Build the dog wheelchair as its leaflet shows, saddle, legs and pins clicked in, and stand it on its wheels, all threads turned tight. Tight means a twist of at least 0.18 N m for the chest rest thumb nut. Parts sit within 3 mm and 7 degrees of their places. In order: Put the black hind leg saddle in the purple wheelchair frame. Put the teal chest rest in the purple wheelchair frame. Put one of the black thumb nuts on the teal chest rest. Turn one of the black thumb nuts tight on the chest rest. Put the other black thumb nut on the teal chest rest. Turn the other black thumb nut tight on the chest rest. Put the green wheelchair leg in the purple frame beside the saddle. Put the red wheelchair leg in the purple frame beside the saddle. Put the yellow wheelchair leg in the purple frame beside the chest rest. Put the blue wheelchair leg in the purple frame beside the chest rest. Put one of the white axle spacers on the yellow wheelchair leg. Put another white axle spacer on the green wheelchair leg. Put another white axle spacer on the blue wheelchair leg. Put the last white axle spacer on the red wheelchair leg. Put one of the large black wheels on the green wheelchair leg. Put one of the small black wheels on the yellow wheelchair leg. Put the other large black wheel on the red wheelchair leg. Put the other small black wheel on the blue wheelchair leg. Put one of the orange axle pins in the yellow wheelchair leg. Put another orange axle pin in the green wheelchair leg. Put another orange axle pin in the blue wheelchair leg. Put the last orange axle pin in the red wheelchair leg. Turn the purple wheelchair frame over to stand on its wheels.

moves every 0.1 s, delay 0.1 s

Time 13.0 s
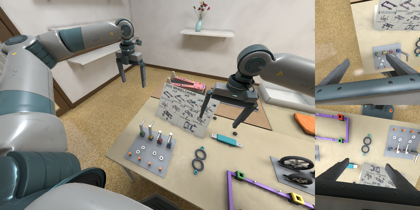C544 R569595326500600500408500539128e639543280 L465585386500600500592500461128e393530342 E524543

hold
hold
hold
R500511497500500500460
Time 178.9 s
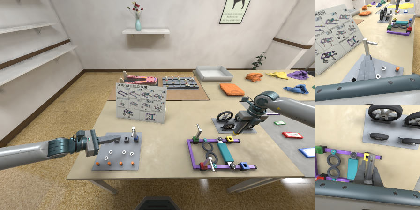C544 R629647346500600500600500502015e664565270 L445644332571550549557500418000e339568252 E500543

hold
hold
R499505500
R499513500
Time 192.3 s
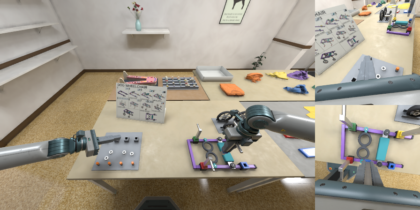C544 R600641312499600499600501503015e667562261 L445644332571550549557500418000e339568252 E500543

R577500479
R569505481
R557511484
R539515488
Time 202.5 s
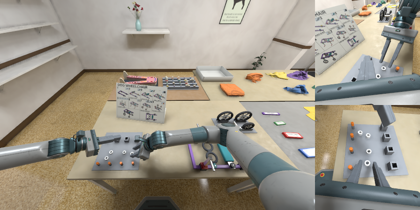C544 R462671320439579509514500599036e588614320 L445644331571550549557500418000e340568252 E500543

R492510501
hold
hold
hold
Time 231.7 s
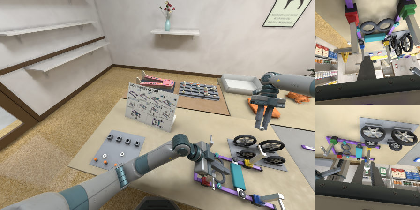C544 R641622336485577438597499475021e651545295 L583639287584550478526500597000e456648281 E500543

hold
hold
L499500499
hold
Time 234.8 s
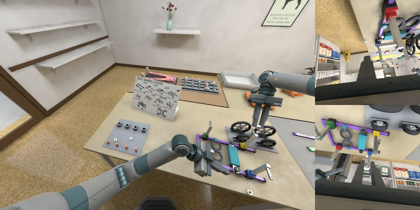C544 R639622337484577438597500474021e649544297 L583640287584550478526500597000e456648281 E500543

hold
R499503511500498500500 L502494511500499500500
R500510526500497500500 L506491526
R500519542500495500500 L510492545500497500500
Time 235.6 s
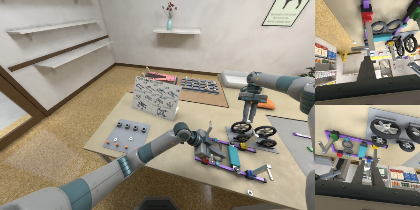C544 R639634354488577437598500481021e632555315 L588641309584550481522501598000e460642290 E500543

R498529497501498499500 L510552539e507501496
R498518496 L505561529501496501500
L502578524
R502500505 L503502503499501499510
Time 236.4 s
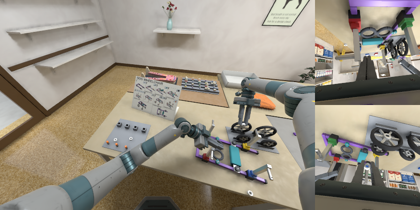C544 R639640354490577437599499483021e630559317 L591644317586548481520502598000e463640292 E500543

L501501501
R499499498 L503498506
L505489511
L506478513
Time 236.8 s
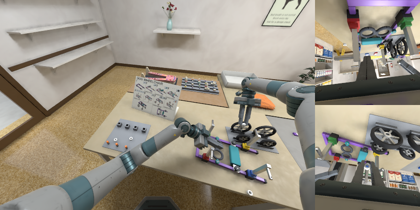C544 R639640354490577437599500483021e630559317 L592644319586547482520501598000e463640293 E500543

L503470510
L501470505
L499478501
hold
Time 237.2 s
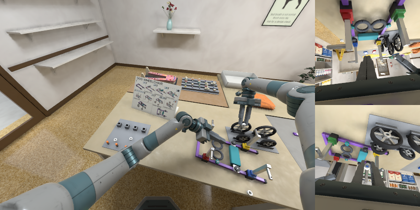C544 R638640354490577437599500483021e630559317 L593635323586547482520501598000e465636297 E500543

hold
L500498499
hold
hold
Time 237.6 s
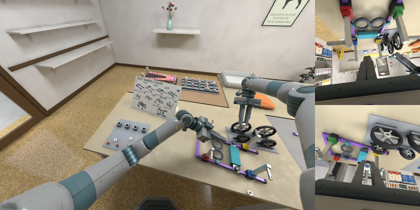C544 R638640354490577437599500483021e630559317 L593633323586547482520501598000e465635298 E500543

hold
hold
L499499498
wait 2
B503499500
L499498499 B511497500
L499499500 B522494499
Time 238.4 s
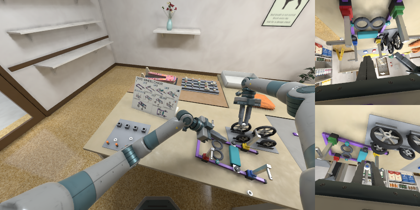C543 R639640354490577437599500483021e630559317 L593633323586547482520500598000e465635299 E500543

B533491499
B542488500
R499500501499500500500 B547487500
B548486499
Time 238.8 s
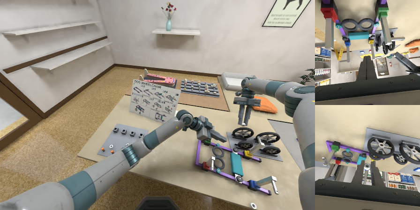C544 R639640355489577437599500483021e629559318 L593633323586547482520501598000e465634299 E500543

B545487499
B540489500
B532491500
B522494500
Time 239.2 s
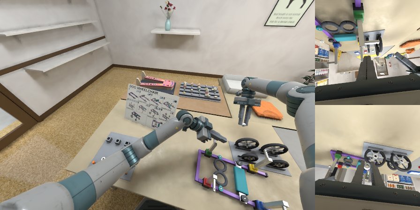C544 R638640354489577437599500483021e629559314 L593633322586547482520501598000e464634296 E500543

hold
hold
hold
hold
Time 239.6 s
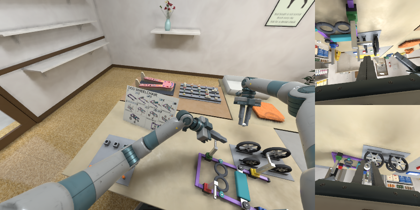C544 R638640353489577437599500483021e631558316 L593633322586547482520500598000e465635298 E500543

hold
hold
hold
hold
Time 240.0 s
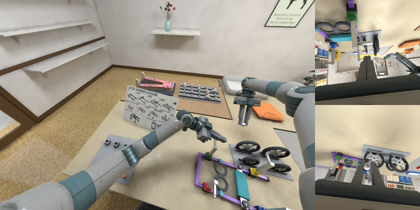C544 R638640354489577437599500483021e630559317 L593633323586547482520501598000e465634298 E500543

R499497497
hold
hold
hold
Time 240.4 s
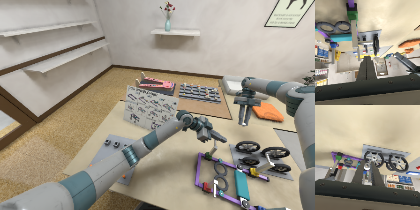C544 R639640354489577437599500483021e630559317 L593633323586547482520500598000e465634299 E500543

hold
R500495487500502500500 L498500486500501500500
R503492474500504500500 L497502472500503501500
R506486454501507500500 L496510454501505501500
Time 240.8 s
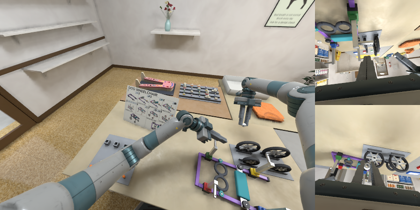C544 R639640352489577437598499482021e631558316 L593633321586547482521501598000e465635298 E500543

R509483440501509500500 L496519443501507501500
R509480431501510501500 L495532440501508501500
R509482429500510501500 L495542444501509501500e493521472
R507488436499509501500 L495551455500508501500
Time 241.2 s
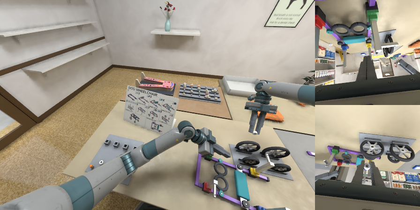C544 R642635334484578439596499473021e648551298 L592641303584549476528500596000e463640292 E500543

R505497445499508501500 L496555465500507501500
R502510459499506501500 L497554477500505501500
R500521471e508505482 L498549486
R498524482499502500500e502505496 L498538493
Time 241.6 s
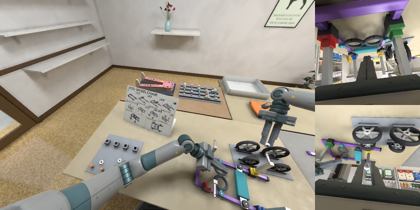C544 R645635317478577441594500465021e660550278 L592659292581550469535500594000e460646284 E500543

R498521490e500506501 L498528497
R498513495e499505502 L499517499
L499510499
R499501498 L499505499
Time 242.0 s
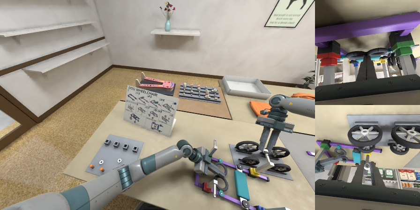C544 R644642313477577440593500464021e661552276 L592668291581549469536500593000e459648280 E500543

hold
hold
L498505499
hold
hold
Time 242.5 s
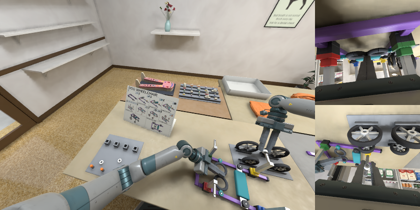C544 R644642313477577440593500464021e661553277 L592669291582548469536500593000e459649280 E500543

hold
R500499498501499500500
R499499496
R498499494
R497498492
R496498491
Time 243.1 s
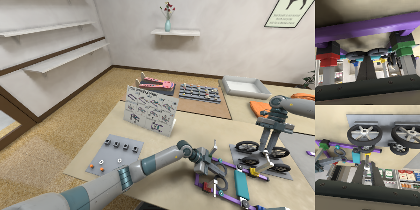C544 R644642312477577441593500464021e662553275 L592669291582548469536500593000e459649280 E500543

hold
R497499495
hold
hold
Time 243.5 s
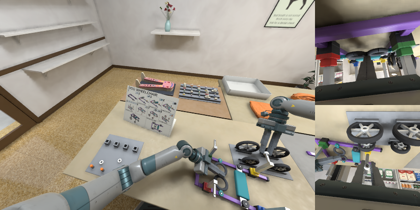C544 R644642310477577441593500464021e663553273 L592669291582548469536500593000e459649280 E500543

hold
R497499494
R494499487
R491499478
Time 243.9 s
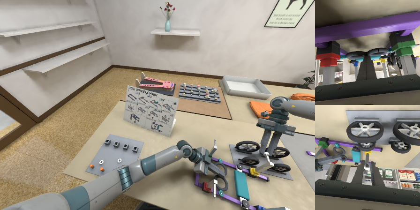C544 R643642309477577441593500465021e663553273 L592669291582548469536500593000e459649280 E500543

R489500473
R490500476
R492500482
hold
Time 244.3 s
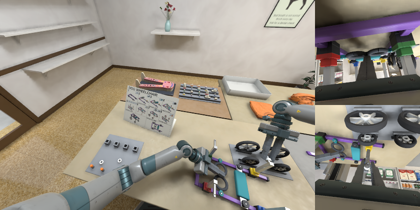C543 R641642302478578441594500465021e665553266 L592669291582548469536500593000e459649280 E500543

hold
hold
R499500498
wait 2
R499500498500500500510
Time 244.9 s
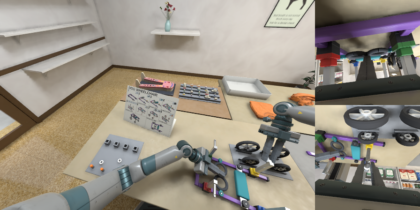C544 R640642300477577441593500464021e666554264 L592669291582548469536500593000e459649280 E500543

R499500499500500500509
R499499499
hold
R499493500
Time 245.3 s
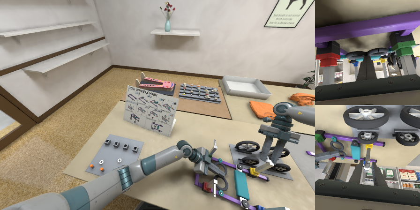C544 R640643300477577441593500464030e666554264 L592669291582548469536500593000e459649280 E500543

R499485500
R496474500
R491464501501498502500
R478461504503495505505
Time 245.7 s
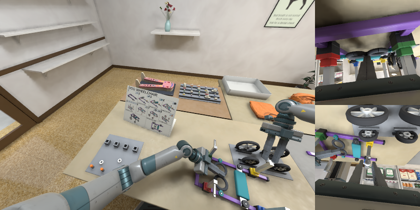C544 R639637300477577441593500465030e666553262 L592669291582548469536500593000e459649280 E500543

R461464509505490510500
R444470513506486514500e495490517
R431476517508483517500e492489528
R424479519510481518500e490487532
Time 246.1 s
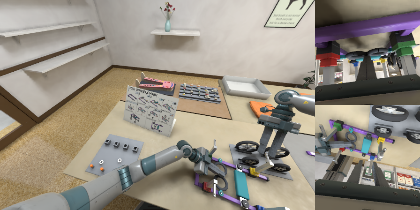C543 R626626304475578443596513476035e666551263 L592669291582548469536500593000e459649280 E500543

R420480520511480519500e488487535
R419480520511480519500
R419480520511481519500
R419481520512481519500
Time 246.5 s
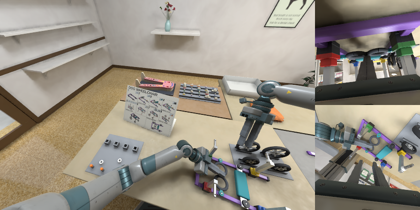C544 R596618311471579446593537505035e661545278 L592668291582548469536500593000e459649280 E500543

R419481520513480519500e477490545
R419482519513480519500e474489546
R418483519513480519500
R417486517513480519500
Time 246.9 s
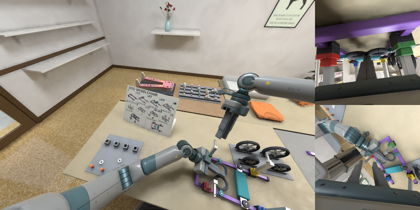C544 R573613316468580450581551529035e654542289 L592668291582548469536500593000e459649280 E500543

R417489515514480518500
R418497511514480518500e462503547
R419506507515480517500
R420517502515480517500
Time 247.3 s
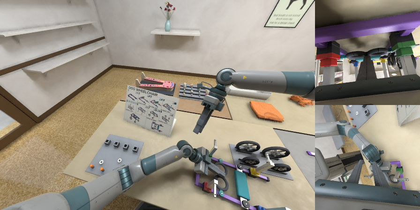C544 R546610321463580453559559555035e643541305 L592668291582548469536500593000e460649280 E500543

R422527499515480517500
R424535497516480517500e456528539
R426540495516480516500e454532537
R427543494517480516500e451533534
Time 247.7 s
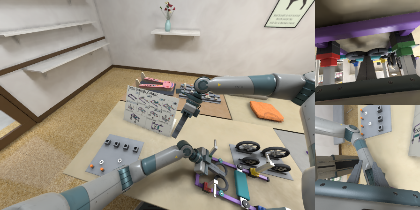C544 R520619320459580457531557576035e628547319 L593668291582548469536500593000e460649279 E500543

R427544493517480516500e450536531
R428545494517480515500
R428544494517480515500
R427545494518480514500
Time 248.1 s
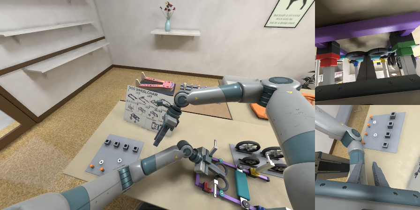C544 R496634317455580461502544590035e611558330 L593668291582548469536500593000e460649280 E500543

R427545494518480514500
R427545494518480514500e436538514
R428545494519480513500e436538509
R430545493518481512500e436537505
